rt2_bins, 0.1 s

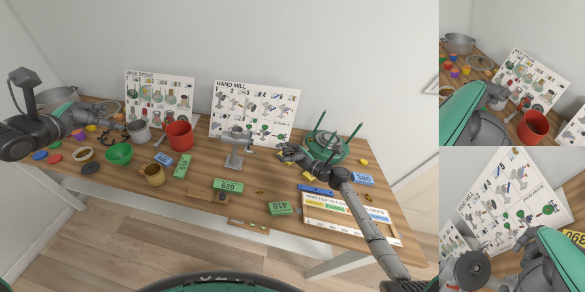R 543 -235 147, 27 95 -13, 94 -29 -19, 37, tips 15 12 114, 15 84 118, 6 44 75, -10 40 66, -22 39 59. L 468 302 367, 58 -58 -57, -71 -70 -1, 96, tips 15 12 123, 21 -106 124, 4 -106 125, -13 -107 122, -28 -104 102. Base. Head 0 46. Camera 81 0 649, 70 0 -72, 0 -100 0

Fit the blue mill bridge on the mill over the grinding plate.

0 124 124 125 116 133 125 188 128 129 128 128 126 128 128 128 128 128 128 128 128 128 128 128 128 128 128 128 128 0 128 128 128 128 128 128 128 128 128 128 128 128 128 128 128 128 128 128 128 128
